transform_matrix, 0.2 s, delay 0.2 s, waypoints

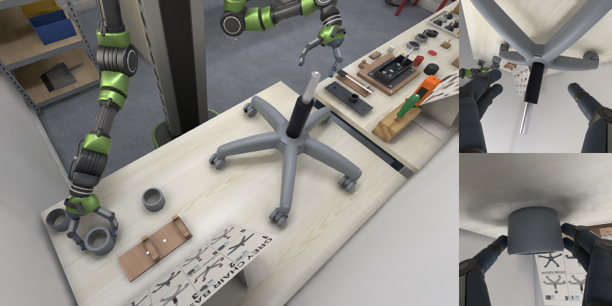R 597 -520 34, 74 3 -67, -4 100 0, 74, tips 0 -47 145, 12 44 146, -12 44 147. L 421 354 276, 44 -63 -64, 74 66 -14, 95, tips 0 57 146, 12 -56 147, -12 -55 147. Base. Camera 967 -295 855, -49 28 -83, 44 90 4
right matrix: -0.670 -0.039 0.741 0.597 -0.026 0.999 0.029 -0.520 -0.742 0.000 -0.671 0.034; gripper: 0.074; thumb: 0.000 -0.047 0.145; index: 0.012 0.044 0.146; middle: -0.012 0.044 0.147
left matrix: -0.508 0.738 0.443 0.421 0.410 0.660 -0.629 0.354 -0.757 -0.138 -0.638 0.276; gripper: 0.095; thumb: 0.000 0.057 0.146; index: 0.012 -0.056 0.147; middle: -0.012 -0.055 0.147
base: 0.000 0.000 0.000

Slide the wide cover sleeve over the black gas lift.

right matrix: -0.667 -0.044 0.743 0.597 -0.031 0.999 0.032 -0.512 -0.744 -0.002 -0.668 0.079; gripper: 0.055; thumb: 0.000 -0.019 0.140; index: 0.012 0.024 0.144; middle: -0.012 0.025 0.144
left matrix: -0.503 0.738 0.449 0.421 0.406 0.661 -0.632 0.354 -0.763 -0.135 -0.632 0.276; gripper: 0.096; thumb: 0.000 0.057 0.145; middle: -0.012 -0.056 0.146
base: 0.000 -0.001 0.000
